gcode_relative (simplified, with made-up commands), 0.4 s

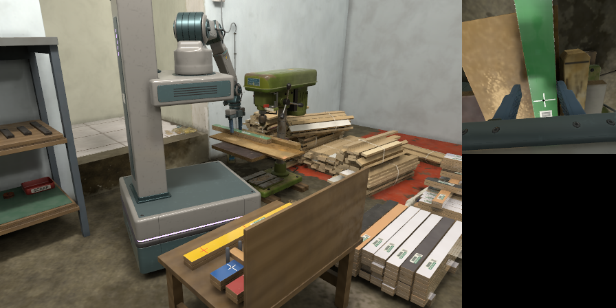R 432 419 334, 3 -5 -100, 96 30 1, 53. Base. Camera -356 -1255 831, 39 86 -33, 91 -42 -1

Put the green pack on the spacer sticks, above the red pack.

G91 G1 X-2.6 Y-0.9 Z-13.7 A0.0 B0.0 C0.0 S52.8
